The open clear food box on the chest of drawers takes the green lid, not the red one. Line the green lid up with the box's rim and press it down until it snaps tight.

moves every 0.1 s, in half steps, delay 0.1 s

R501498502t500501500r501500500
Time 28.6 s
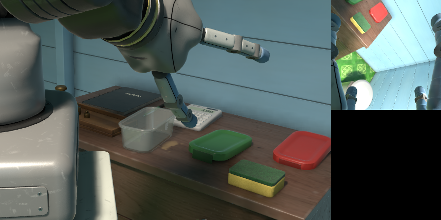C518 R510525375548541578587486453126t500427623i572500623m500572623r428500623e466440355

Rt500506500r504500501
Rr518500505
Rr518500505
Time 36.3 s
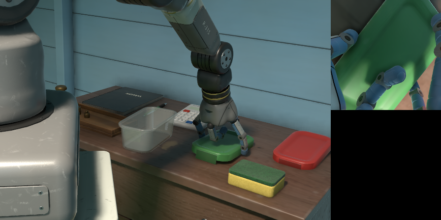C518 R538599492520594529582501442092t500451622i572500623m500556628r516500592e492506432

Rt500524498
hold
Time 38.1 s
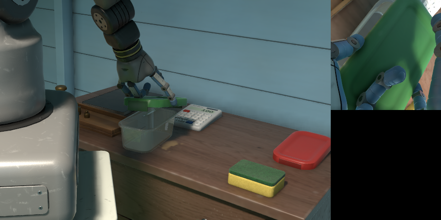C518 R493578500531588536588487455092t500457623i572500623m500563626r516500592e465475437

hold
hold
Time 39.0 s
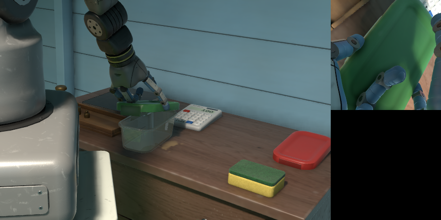C518 R490580500530588537590487458092t500457623i572500623m500563626r516500592e463476438

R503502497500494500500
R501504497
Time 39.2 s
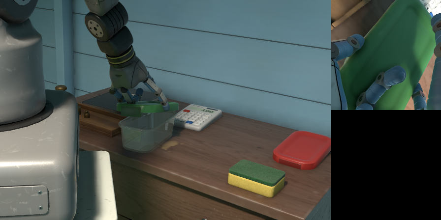C518 R490581500529588537591487460092t500457623i572500623m500563626r516500592e464477438

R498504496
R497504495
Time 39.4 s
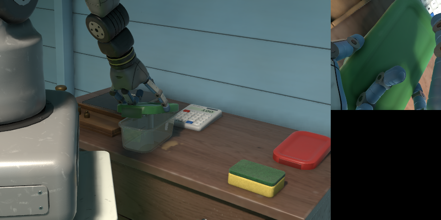C518 R490581500529588537591487461092t500457623i572500623m500563626r516500592e464477438

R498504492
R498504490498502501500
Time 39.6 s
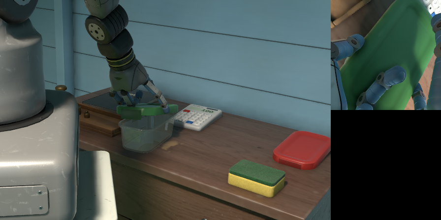C518 R490582500529588537591487460092t500457623i572500623m500563626r516500592e464477438

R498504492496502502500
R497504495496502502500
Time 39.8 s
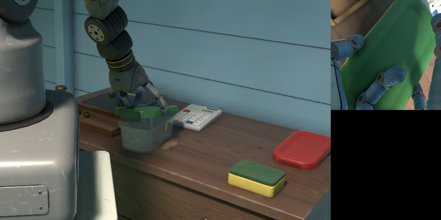C518 R489583499529589536591487460092t500457623i572500623m500563626r516500592e464477438

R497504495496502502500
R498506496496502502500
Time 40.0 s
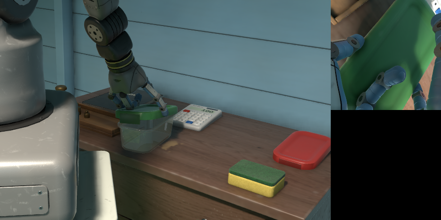C518 R489584498528589534590487459092t500457623i572500623m500563626r516500592e464478438

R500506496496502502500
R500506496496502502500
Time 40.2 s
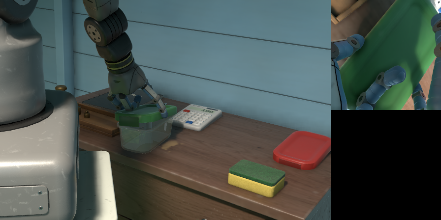C518 R489585498528590533590487459092t500457623i572500623m500563626r516500592e464479439

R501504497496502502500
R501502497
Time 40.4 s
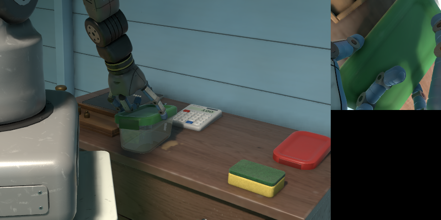C518 R489585498528591532590487458092t500457623i572500623m500563626r516500592e464479439

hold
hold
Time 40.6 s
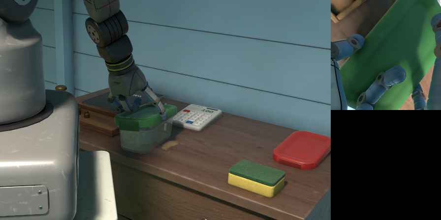C518 R489586498528591531590487458092t500457623i572500623m500563626r516500592e464480439

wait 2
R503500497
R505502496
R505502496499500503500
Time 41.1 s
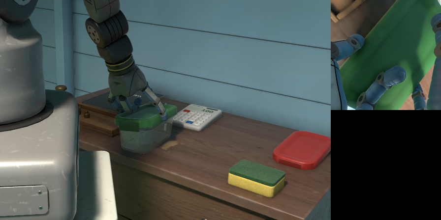C518 R489586498528591531590487458092t500457623i572500623m500563626r516500592e464480439

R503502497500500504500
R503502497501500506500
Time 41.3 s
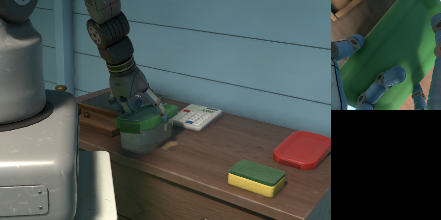C518 R490586498527591531590488458092t500457623i572500623m500563626r516500592e465480439

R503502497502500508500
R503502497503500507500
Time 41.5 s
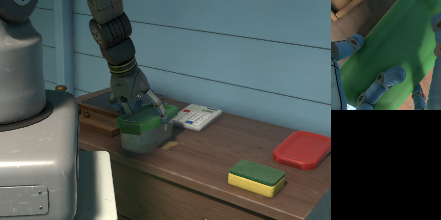C518 R490587497525592531590490458092t500457623i572500623m500563626r516500592e465480439

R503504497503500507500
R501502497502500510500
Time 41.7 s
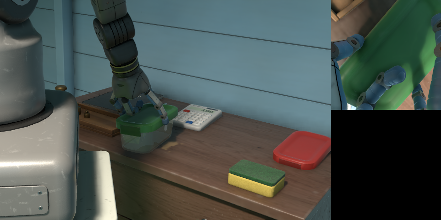C518 R490587497522592533591494458092t500457623i572500623m500563626r516500592e467480438

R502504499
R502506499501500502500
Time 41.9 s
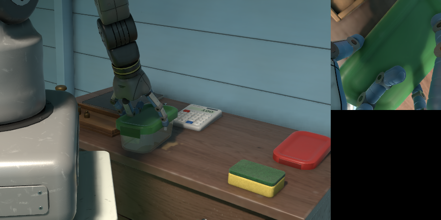C518 R490587497519592534591497458092t500458623i572500623m500563626r516500592e468480438

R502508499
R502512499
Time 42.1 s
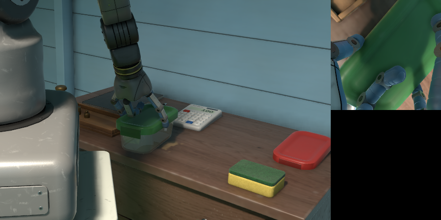C518 R490588497518592534591498458092t500458623i572500623m500563626r516500592e468481438

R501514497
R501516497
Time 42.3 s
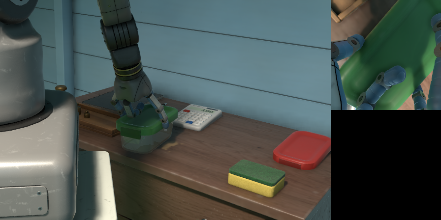C518 R490588497518592535591498458092t500458623i572500623m500563626r516500592e468481439

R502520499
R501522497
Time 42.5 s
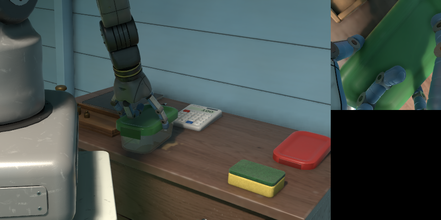C518 R490589497518592535591498458092t500458623i572500623m500564626r516500592e468482439

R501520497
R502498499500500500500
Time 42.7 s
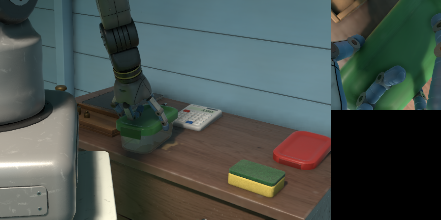C518 R490590497518592535591498458092t500458623i572500623m500564626r516500592e468482439

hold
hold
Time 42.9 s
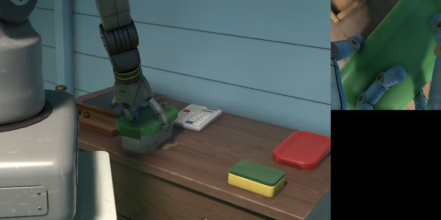C518 R490590497518592535591498458092t500458623i572500623m500564626r516500592e468482439

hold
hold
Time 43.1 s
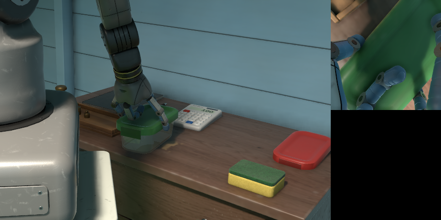C518 R490590498518592535591498458092t500458623i572500623m500564626r516500592e468482439

hold
R501500497498500501500t500493500m500491503
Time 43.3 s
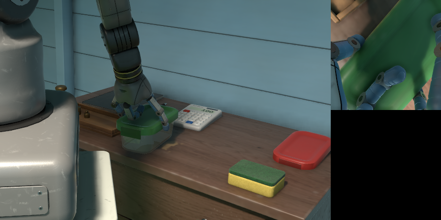C518 R490590498518592535591498458092t500458623i572500623m500564626r516500592e468482439

Rt500480499m500497502
Rt500472496m500493503
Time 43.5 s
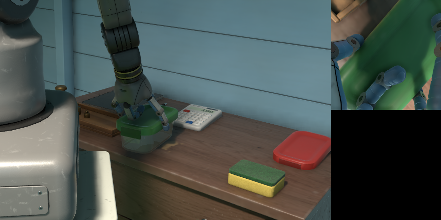C518 R490590497518592534591498458098t500451623i572500623m500562627r516500592e468482439

Rt500474494m500493503
Rt500497499m500495502
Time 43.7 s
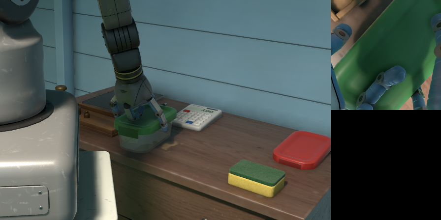C518 R490590497518592534591498458113t500432620i572500623m500559628r516500592e468482439

Rt500511502m500501500
Rt500516504m500510497
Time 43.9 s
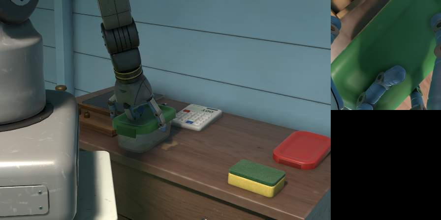C518 R490590497518592534591498458109t500436621i572500623m500558629r516500592e468482439

R499498498m500517494
Rt500505501
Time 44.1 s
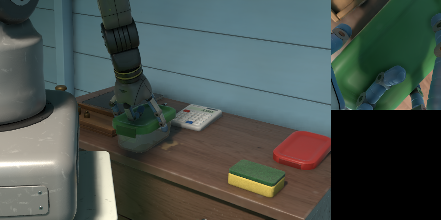C518 R490590497518592534591498458106t500443622i572500623m500562628r516500592e468482439

Rt500503500m500508496
Rt500502500
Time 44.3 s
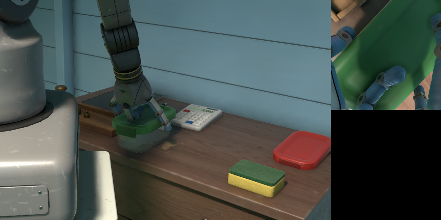C518 R490590497518592534591498458114t500446623i572500623m500573624r516500592e468482439

hold
R501492497t500495500i489500500m500489500r487500515
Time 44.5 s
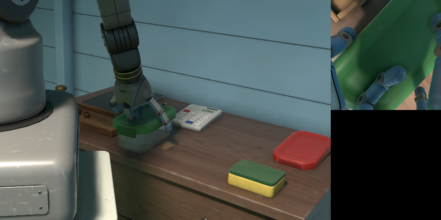C518 R490590497518592534591498458113t500447623i572500623m500573623r516500592e468482439

R500462496502502499500t500481500i498500500m500497500r442500535
R499430494t500480500i502500500m500502500r415500530
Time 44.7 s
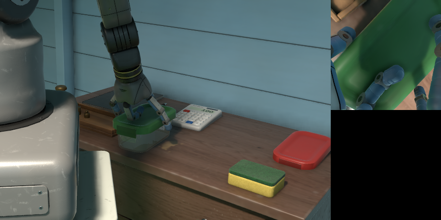C518 R490589497518592534591498458110t500444623i567500624m500568624r511500599e468482439

R495410489502500499500i507500499r431500518
R492406482r452500498
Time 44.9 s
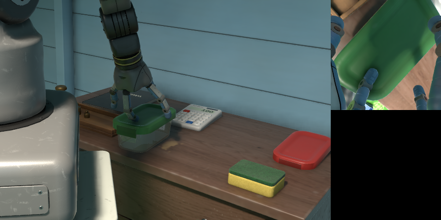C518 R490580497519592535590498457126t500428623i571500623m500571623r460500628e467476437

R490416478
R491434480
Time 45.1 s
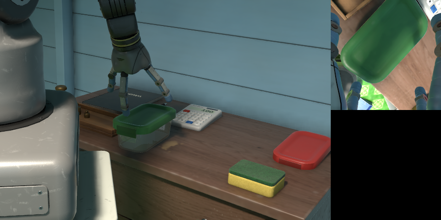C518 R489570495519592535591498458126t500426623i572500623m500573623r435500625e466468432

R494462487499500503500t500501500
hold
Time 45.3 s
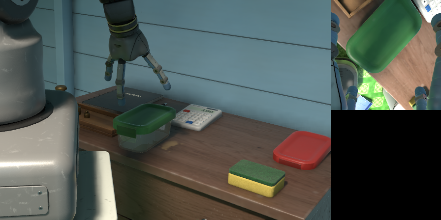C518 R488564493519592535591498458126t500426623i573500623m500573623r429500623e465462428

Rt500501500
R502498499
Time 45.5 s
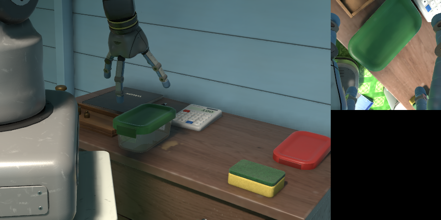C518 R488563493518592535591498458126t500427623i573500623m500573623r428500623e465461428

hold
hold
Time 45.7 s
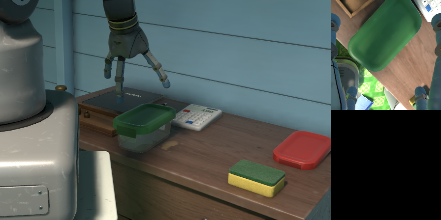C518 R488563493518592535591498458126t500427623i573500623m500573623r428500623e465461428

hold
hold
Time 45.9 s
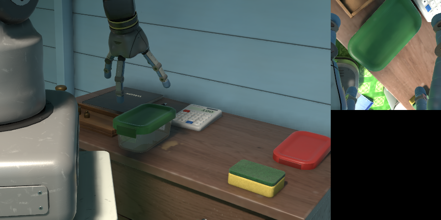C518 R488563493518592535591498458126t500427623i573500623m500573623r428500623e465461428

hold
hold
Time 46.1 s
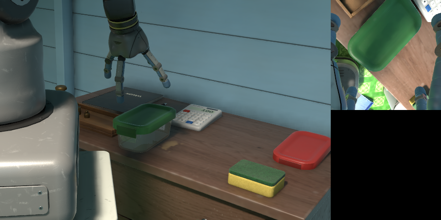C518 R488563493518592535591498458126t500427623i573500623m500573623r428500623e465461428

hold
hold
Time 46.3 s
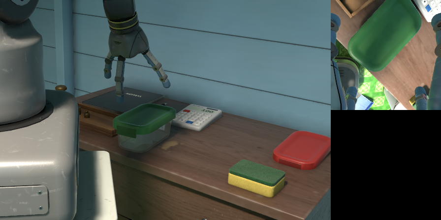C518 R488563493518592535591498458126t500427623i573500623m500573623r428500623e465461428

done
